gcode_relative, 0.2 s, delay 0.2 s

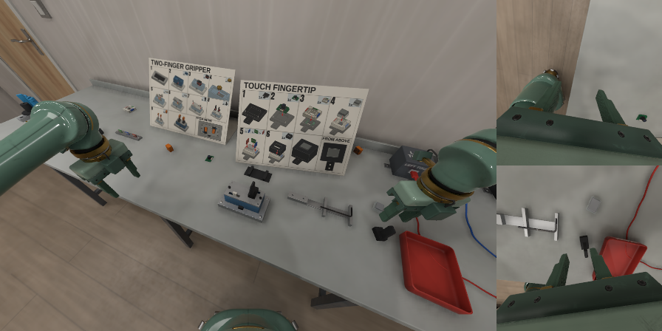R 358 -368 105, 0 0 -100, -2 -100 0, 40. L 463 360 103, 0 0 -100, 92 -38 0, 66. Base. Head 0 48. Camera 173 0 504, 67 0 -75, 0 -100 0

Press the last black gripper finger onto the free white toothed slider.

M100 (base) 5.7 1.2 -1.0
